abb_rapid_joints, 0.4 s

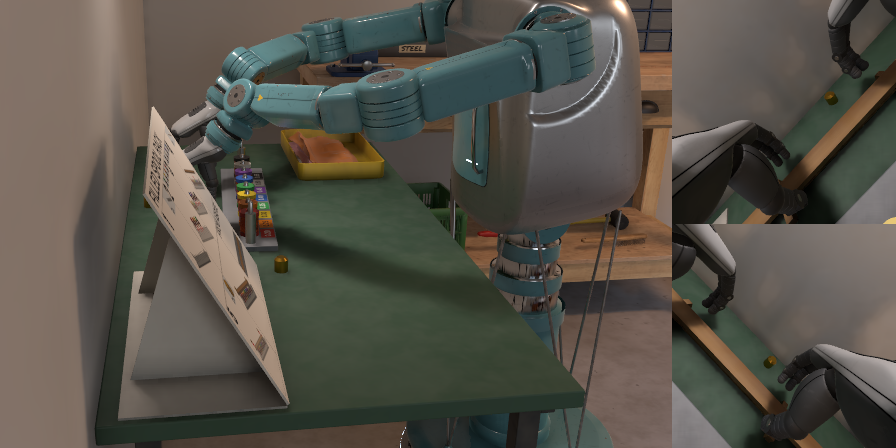R joints 87 24 -86 77 46 -62 58, 668 -117 60, 2 -1 -100, 100 6 2, 47, tips 15 16 125, 22 78 125, 4 78 126. L joints 87 16 -87 68 46 -58 56, 678 69 44, 3 0 -100, -99 11 -3, 48, tips 15 -16 125, 22 -78 125, 4 -78 126. Torso joints 230. Base. Camera 691 1512 535, -18 -92 -34, -98 18 3
T_ROB_R: MoveAbsJ [87.3,24.4,-85.8,76.7,46.2,-62.5,57.9], vmax, fine, tool0;
T_ROB_R: g_MoveTo 47.5;
T_ROB_R: Set_thumb [14.8,15.5,124.5];
T_ROB_R: Set_index [21.6,77.9,125.3];
T_ROB_R: Set_middle [3.8,78.1,125.6];
T_ROB_L: MoveAbsJ [86.8,15.9,-87.4,67.6,46.0,-58.4,56.4], vmax, fine, tool0;
T_ROB_L: g_MoveTo 47.6;
T_ROB_L: Set_thumb [15.3,-15.8,124.7];
T_ROB_L: Set_index [21.5,-78.5,125.3];
T_ROB_L: Set_middle [3.9,-78.4,125.6];
Set_torso [229.9];
Set_base [0.0,0.0,0.0];

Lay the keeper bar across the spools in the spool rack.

T_ROB_R: MoveAbsJ [83.7,21.3,-86.3,70.8,43.1,-58.2,58.0], vmax, fine, tool0;
T_ROB_R: g_MoveTo 47.1;
T_ROB_R: Set_thumb [14.6,15.7,124.5];
T_ROB_R: Set_index [21.6,78.0,125.3];
T_ROB_R: Set_middle [3.8,78.1,125.5];
T_ROB_L: MoveAbsJ [84.6,14.9,-87.8,65.3,44.1,-56.2,56.8], vmax, fine, tool0;
T_ROB_L: g_MoveTo 47.9;
T_ROB_L: Set_thumb [15.4,-15.6,124.7];
T_ROB_L: Set_index [21.5,-78.2,125.2];
T_ROB_L: Set_middle [3.9,-78.5,125.6];
Set_base [-0.2,-0.2,0.0];
